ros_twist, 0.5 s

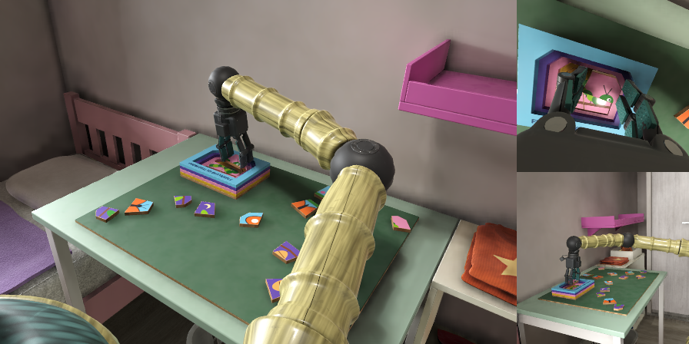R 958 -208 75, 11 -12 -99, -61 -79 3, 61. Camera -114 -227 619, 87 -4 -49, -3 -100 2

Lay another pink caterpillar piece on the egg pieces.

twist: {linear: {x: 0.001, y: -0.004, z: -0.004}, angular: {x: 0.01, y: 0.02, z: 0.00}}
gripper: {position: 0.057}
